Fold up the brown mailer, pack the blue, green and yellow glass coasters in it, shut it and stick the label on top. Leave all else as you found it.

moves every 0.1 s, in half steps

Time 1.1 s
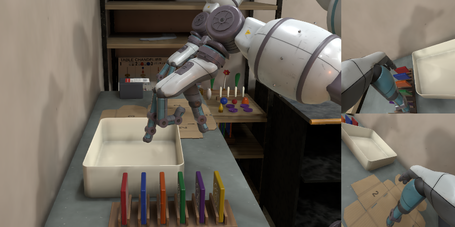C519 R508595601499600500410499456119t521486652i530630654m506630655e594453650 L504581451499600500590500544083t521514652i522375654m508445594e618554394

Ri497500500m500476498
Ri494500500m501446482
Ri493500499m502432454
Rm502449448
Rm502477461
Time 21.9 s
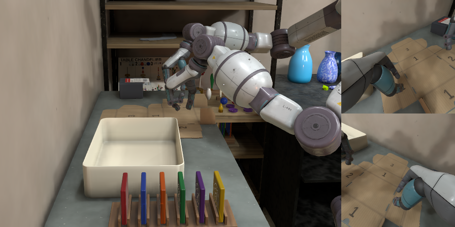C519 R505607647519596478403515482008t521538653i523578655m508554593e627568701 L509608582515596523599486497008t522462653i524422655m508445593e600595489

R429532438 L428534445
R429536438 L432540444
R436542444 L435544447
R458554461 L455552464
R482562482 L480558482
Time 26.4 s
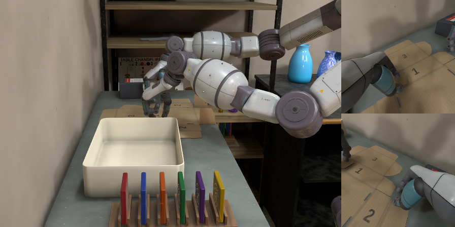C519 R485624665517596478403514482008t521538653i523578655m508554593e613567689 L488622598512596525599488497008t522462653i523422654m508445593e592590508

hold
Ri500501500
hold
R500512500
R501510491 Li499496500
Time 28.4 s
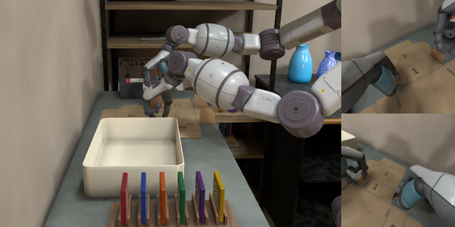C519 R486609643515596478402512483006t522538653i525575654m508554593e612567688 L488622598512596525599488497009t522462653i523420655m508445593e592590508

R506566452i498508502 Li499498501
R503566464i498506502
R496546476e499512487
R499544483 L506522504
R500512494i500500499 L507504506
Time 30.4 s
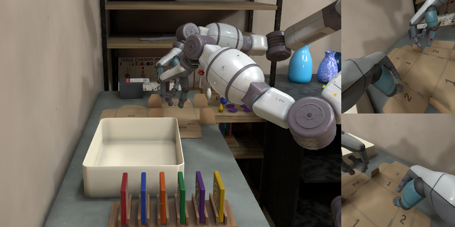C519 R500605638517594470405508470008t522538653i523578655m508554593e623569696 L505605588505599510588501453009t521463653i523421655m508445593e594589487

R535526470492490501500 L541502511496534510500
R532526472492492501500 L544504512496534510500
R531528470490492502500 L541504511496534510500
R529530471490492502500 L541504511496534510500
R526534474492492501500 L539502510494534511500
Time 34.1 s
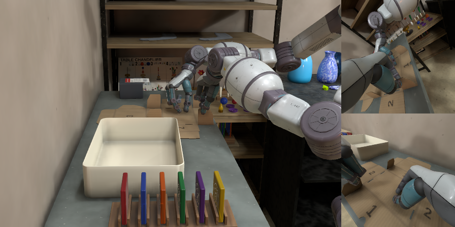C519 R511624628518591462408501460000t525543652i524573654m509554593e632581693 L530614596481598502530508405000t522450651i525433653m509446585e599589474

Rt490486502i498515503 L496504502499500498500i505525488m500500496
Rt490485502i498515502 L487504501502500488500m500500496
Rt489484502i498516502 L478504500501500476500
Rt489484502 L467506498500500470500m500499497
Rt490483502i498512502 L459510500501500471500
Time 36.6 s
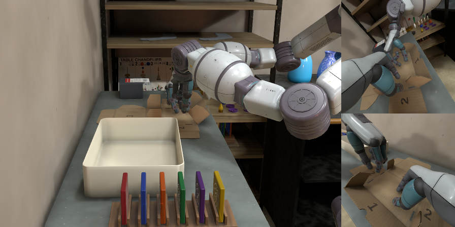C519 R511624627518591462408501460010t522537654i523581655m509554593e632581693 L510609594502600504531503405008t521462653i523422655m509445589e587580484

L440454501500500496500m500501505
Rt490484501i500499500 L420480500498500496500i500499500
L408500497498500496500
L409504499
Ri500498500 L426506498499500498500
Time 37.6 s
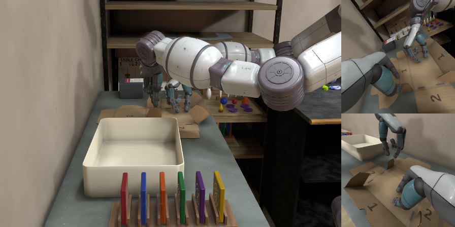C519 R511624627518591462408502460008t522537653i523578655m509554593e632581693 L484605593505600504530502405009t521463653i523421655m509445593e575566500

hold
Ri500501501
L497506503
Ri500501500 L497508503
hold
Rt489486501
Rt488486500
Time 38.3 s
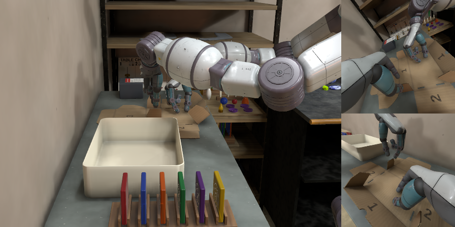C519 R511624627519591462408502460008t522538653i523579655m509554593e632581693 L484605593505600504530502405009t521463653i523421655m509445593e575566500

hold
L496508502
Rt488487501 L491528499
L488546498t500498500i500501500
L491548499t500495500i500504500
Rt488488501 L494538500
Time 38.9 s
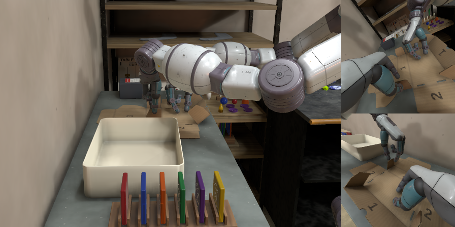C519 R511624627518591462408502460009t522537653i524578655m509554593e632581693 L483612592506600504530502405007t521461653i523422655m509445593e576568502

L496522502i500504500
L496510502t501497499i501503499
L496504502t501491498i501508498m500500497
Rt488489501 Lt500498500i500502500m499500500
Ri500500501 Lt500498501i500501501m500500501
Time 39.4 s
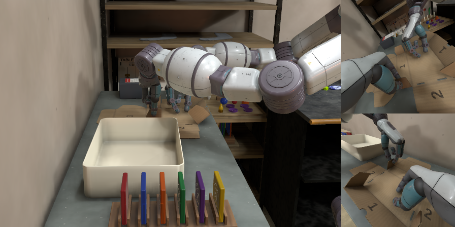C519 R511624627518591462408502460009t522537653i524578655m509554593e632581693 L483615592505600504530502405000t522453652i524430654m509445591e576568502

Ri499500501 Lt500499501i500500501
Lt500497500i500503500m500500501
Rt487490501 Lt500495500i501504500
Lt500496500i501504500
R506532504 Lt500496499i501504499
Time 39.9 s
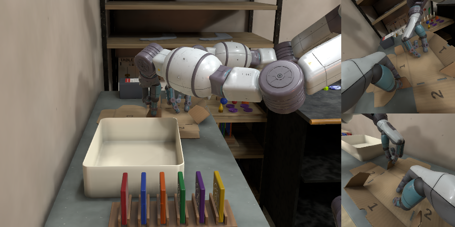C519 R511624627518591462408501460008t522538653i523578655m509554593e632581693 L483615592505600504530502405000t522451654i525430655m508445593e576568502

Rt488490501 L496506502t502484493i503516493m500500497
L501506502500500506500t504472487i505527487m500501496
Rt488490501i500501500 L510502503499500518500t504469485i505530485
L523496504498500527500m500500496e524530443
L536494505499502529500m500500496
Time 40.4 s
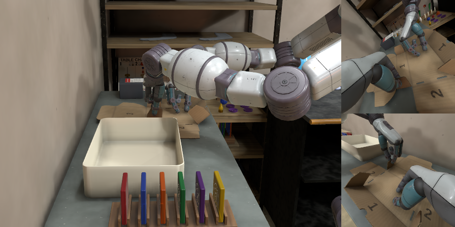C519 R511624627518591462408502460008t522538653i523578655m509554593e632581693 L485614592493600503530505405000t521449652i525433654m508446589e579572495

Rt487490500 L542498502503502523500m500500496
Ri499501500 L541504505509502511500m500500496
L541508505515504505500
Rt488496499i500500499 L542514507516504502500m500500496
Rt489499499 L542522507514504498500
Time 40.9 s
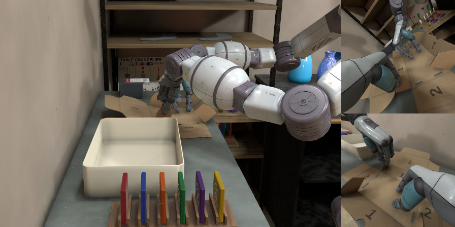C519 R511623628519591463408503460017t520529654i523578655m509554593e632581694 L495613592480597511528516405000t521448652i525431655m508446583e588582483

Rt490503499 L540530507515504494500t505472487m500500496
Rt492507499 L535542507515504489500
Rt492508499i500500501 L531556507513504488500t507473488m500499498
Rt493510498 L523566508509504490500
Rt494511498 L513574510
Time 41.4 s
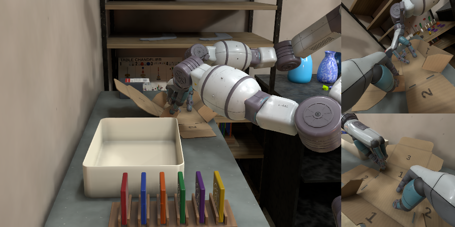C519 R512623628520591463408504460016t518530654i523578655m509554593e631580693 L503615592483596522528527408000t514442648i524425656m508445579e595587479

Rt495512498 L504580509t510479491m500499500
Rt497512498 L500588506
R486512503499500498500t497512498 L486512503499500498500
Rt498512497 L484512504499500498500
Rt498511497
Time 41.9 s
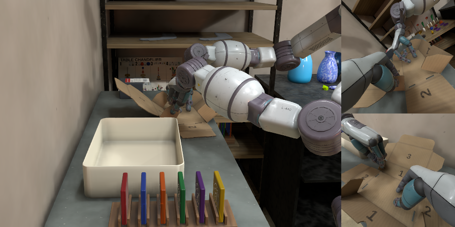C519 R512623629522591464409506460009t518536654i524577655m509554593e631580694 L502614592480595522531528409000t515443649i525428655m508444579e596589477

Rt499510497i500502500
Rt499507498i499503500
Rt500503499i499504500
Rt501500500
Rt502498501
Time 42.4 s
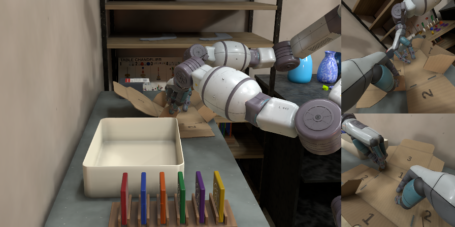C519 R511624629520591464408504460000t518545651i524577654m509554593e631581694 L502614593481595523530528409000t515443649i525428655m508444579e596588478

Rt502496501i499503501
Rt502495501i499503501
Rt502495501i499503501
R506506500498490501500
R514504498495478504500t501497501
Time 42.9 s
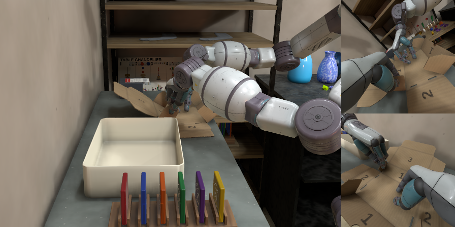C519 R512624629521591464410503457007t521539653i523579655m509554593e631581694 L502614593481595523530528409000t515443649i525428655m508444579e596588478

R519508494495482504500
R520516492i500499500
R515528494500498500500 Lt511477490
R508542494
R504548494i500499499 L504524498
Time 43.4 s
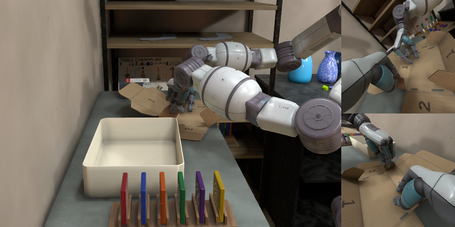C519 R515624628521591464414500450006t522541652i523580655m509554593e633581694 L502614593481595523529528409000t514442649i526431655m508444579e596588478

Rt500496501i500498499 L507526501498500496500
Rt500495501 L512530504498498494500
Rt499495502 L518534506498498494500
Rt499495502 L523538508498498494500
Rt499494502i500498500 L525542509498498494500
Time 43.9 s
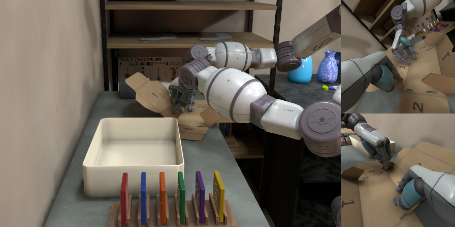C519 R515624628521591464414500449006t522540652i523579655m509554593e632581694 L507615594481595523532528410000t510440647i526431655m508444579e598590477

L525546509499498492500
Rt499493502 L526552511498498490500t516482493
Rt499493502i500501500m500501501 L526558511
Rm500502502 L523564510498500490500
Rt500492502 L518566508
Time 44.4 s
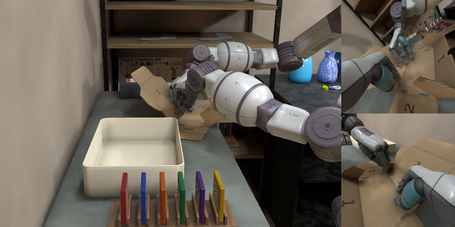C519 R516623628518592465414497450004t520540652i524578655m508552591e634582694 L511618595481595523537529412000t505436644i526430655m508443578e602593477

Rt501491503 L514570507
Rt501490503m501503503 L511574506
Rt502489503 L509578505
R488512503499500498500t503488503m501503504 L486510503499500498500
Rt504487503m501504504
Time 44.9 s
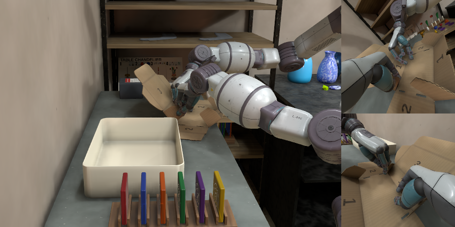C519 R516623628515593466414495449004t520542653i524578655m509553592e635582695 L511618595478595523539530413000t505437645i526430655m508442578e604595477

Rt503486503m500504504
Rm500502502
L503522503
Rt499493501
Rt498496500
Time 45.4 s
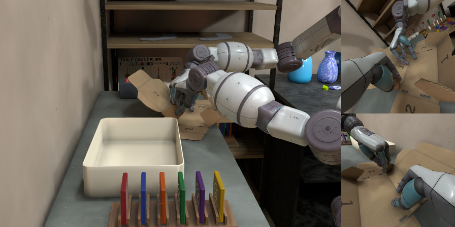C519 R515623628516592465414496449015t524532655i524578655m509556595e635582695 L509617595478595523539530413000t506439646i526433654m508443578e603595477

R501516502t498498500 Lt518483494i504527487
R510518503t497499499m499500500 Lt517485495i503525488
R518524501t497501499 Lt517486496i503523489
R515532500t497501499m500498498 Lt517487496i503522490
R506538500t497499500m500499499 Lt517488497i502521491
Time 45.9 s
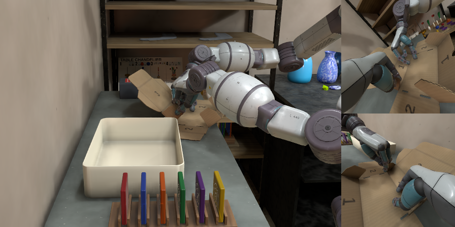C519 R517623628517592465414496450010t522537653i524578655m508556595e636582696 L510617595478595523539530413000t507439646i527433654m508443578e603594477

R496538500m500499499 L497524503t516489497i501520491
R486538497t496497501m500499499 L492522506t514490498
R475538497t495498501 L488522507
R465538499t493501501 L477524503t518489498i503519492
R454536499t489505500 L471526503i503517493
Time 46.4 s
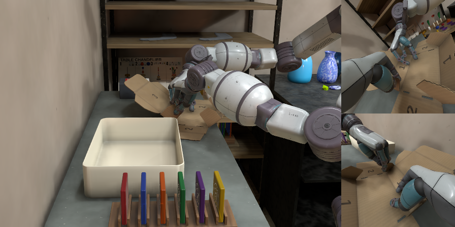C519 R513624628518592465414498449016t529528655i525574654m508554593e632582693 L508616595478595523538530413000t506441647i525435653m508444579e601593478

R444536501t487510499 L467528503
R443536504t486515497i498508502 L465530504
R447538502t484519496i497510503 L467530505
R456538503t484522495i497512503 L474530504
R464538502t485525494i497514504 L480528504t512491499i502513495
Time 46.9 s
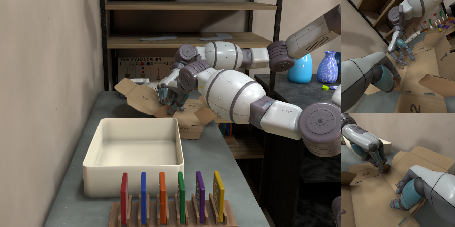C519 R502623629520592465414499449013t525529655i525571653m508554593e621580686 L502616595479595523539530413000t506442647i525433654m508444579e598591481

R477540501t486522494i497516504 L486526503t504497500i501504499
Rt488517494i496517503 L491522504t500501500i500501500
Ri496519503 Li500501500
Rt493506497i496521504 Lt501501500i500502499
Rt495500499i496521504 Lt502500500i500501499
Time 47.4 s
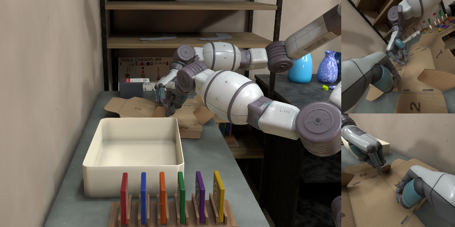C519 R499624629517592464414496450000t517553648i524577654m508554593e621580685 L501618596480595523538529412000t505444648i525432654m508444579e598591482

Rt495493502i496517503 Lt504506502i500496500m500500502
Rt496490503 Lt508514504i499491501m500502505
Rt497487504i497517503 Lt511517505i498488501m500501509
Rt498485505i497516502 Lt510514503m500501505
Rt499482505 Lt507509502i499495500m500502506
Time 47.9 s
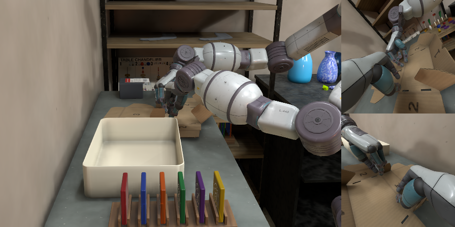C519 R499624629515592464414495449000t517551649i523581656m508554593e621580685 L500618596480595523538529412006t516460652i523421655m509445586e597591482

Rt500480505 Lt505504501m500501505
Rt501478505i498510501 Lt503502500
Rt501476506i498508501
R504536498t501474506i498507501 Lm500499502
Rt502473505i499505500 L496508502t500501500m500499502
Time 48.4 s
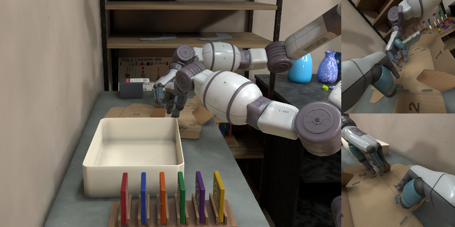C519 R498624629515592464414495449004t520547651i522588657m508554593e621580685 L500618596480595523538529412010t521464653i523420655m509446591e597591482

Rt501472504i499500499
Rt501471504i500498499 L498506501
Rt501470504i500496499
Rt500471504i500495499
Rt499472504i500495499
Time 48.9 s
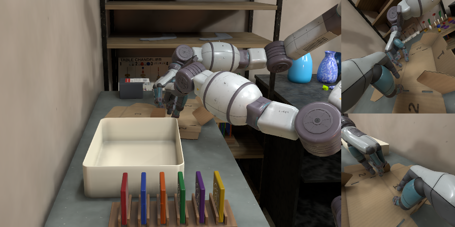C519 R498624629516592465414496449010t524539652i522584655m508554593e620580685 L500619596480595523538529412011t521464653i523420655m509446593e598591482

R510522498500504496500t497473504i500495500 L498492501497504499500i500501500
R508502499498510496500t493478503i500496500 L497470503492508497500t501496499i501505499m500500499
R521484498498518496500t492483501i500497500 L494446502486514497500t500499500i500501500m500500501
R541470494498524494500t493494500 L494430502481518497500t500497500i500502500m500500499
R563470489496526495500t499515499e563498548 L485436500481520495500t501494499i501505499m500500497
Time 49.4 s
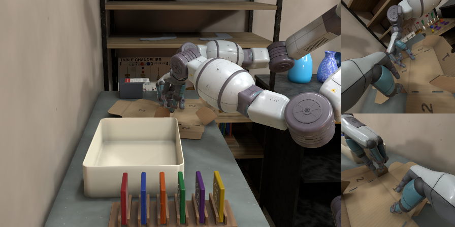C519 R502620628516591462408500460031t519515656i523578655m508554593e626580690 L499608596483597516530520407008t521463653i523422655m509446593e589583482

R580490484497524493500t502521498 L467456494480522493500t500501500i500499500m499500500
R572514486497518493500t502519498 L458482491482518494500t500502501m500500501
R550532490497510497500t501511498 L460500493488512496500
R526532496499504498500 L474510495492508497500
hold
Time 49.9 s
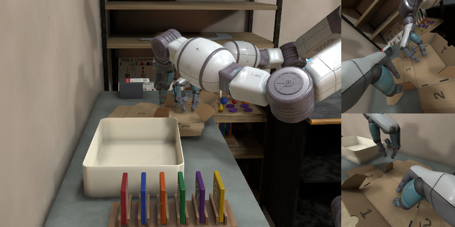C519 R518622625513590459403502474009t521537654i523578655m508554593e641582698 L491602594489599505516507402009t521463653i524421654m509445593e579570490

R502504499499500498500 L499504498
hold
hold
R500504500
hold
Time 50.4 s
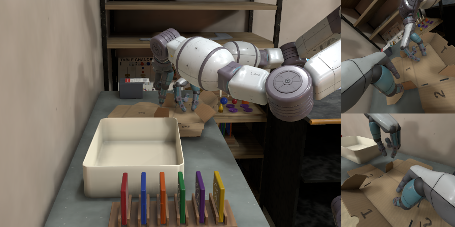C519 R518622625514590459403503474008t521538654i523578655m508554593e641582698 L491602594489599505516506401009t521463653i524421654m509445593e578570491

R500508500 L502504499
hold
L502502499
hold
hold
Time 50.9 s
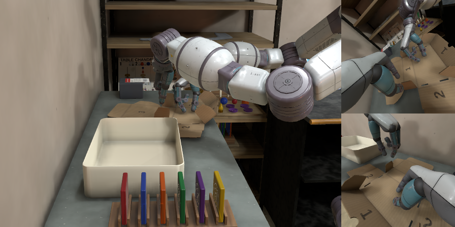C519 R518622625514590459403503474008t521538654i523578655m508554593e641582698 L491602594489599505516506401009t521463653i524421654m509445593e578570490

R520506501501504502500 L501536508497504488500
R533510502501506502500 L500566515496508476500t500497500
R525520503 L502562514499506481500t500494500i500503501
R508522503500502500500 L499538507
R502522499 L499520498i500504500
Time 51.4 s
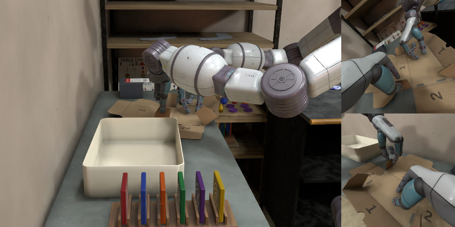C519 R522624625511590459403501477008t523538653i523578655m508554593e646583700 L491613596500600504513504401004t521458654i524423655m509445593e578570498

Ri500501500 L500510496t500496499i500504499
Rt498499500 L497504499t500500499
Lt500499500i500502500
Rt497499500 Lt500497500i501504500
hold
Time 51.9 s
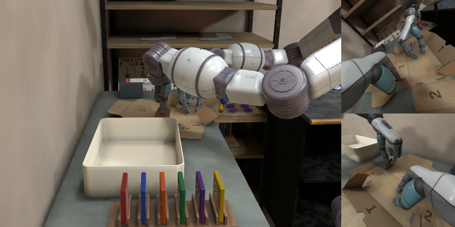C519 R522624626511590459403502477008t523538653i524578655m508554593e646583700 L492614596500600504513504401000t521456653i524427655m509445593e578571498

Rt496499500 Lt500496500i501505500
Lt500496500i500504500
Lt500496500i500504500
Rt495499500i499501500 Lt500500499i500502500
Lt501490496i502510496m500500498
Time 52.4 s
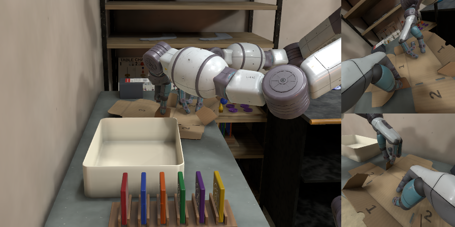C519 R522624625511590459403502477008t523538653i524578655m508554593e646583700 L492614596500600504513504401000t522452653i524431655m509445593e578571498

Rt495498500 Lt502480492i504521491m500501496
Rt495498500 Lt503472488i505526487
Rt494498500 Lm500500496
R497520499500496500500 L496500500500498500500m500500496
R490520502500492500500 L491500499500494500500m500500496
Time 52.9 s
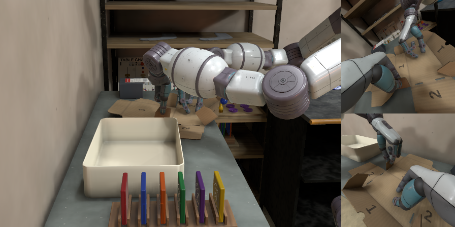C519 R522624625511590459403502477008t523538653i523578655m508554593e645583700 L492614595500600504513503401000t521450652i525434654m509446587e578571498

R480520504502490499500 L488500496500490500500m500500496
R473520507502488499500t492500500i499503501 L484500493499488498500t504474489m500500496
R468520507500484500500 L484502492499486498500
R468520507501484502500 L484502493500486500500m500500496
R474520506501488502500t491503499i499504501 L490504496500488500500
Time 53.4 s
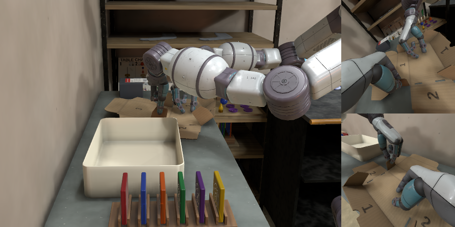C519 R515624627517590461406502465011t523535654i523578655m508554593e637582696 L489614594500600504524503403000t521451652i525434654m509446582e578571497

R484522504500492500500 L492504497500492500500
R492530501t491503499 Lm500498498
R496536502t492503499
R500538500t492503499
hold
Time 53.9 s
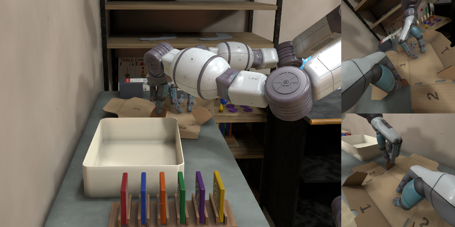C519 R513624627518590461407502462009t522537653i523578655m508554593e634581694 L488614593500600504528504404000t520450652i525434654m509444578e579572496

L494504502
hold
R500534500i499503500
R500514500
R504496498501502502500t491503498
R517492495501512502500 Lt506474489i504524489
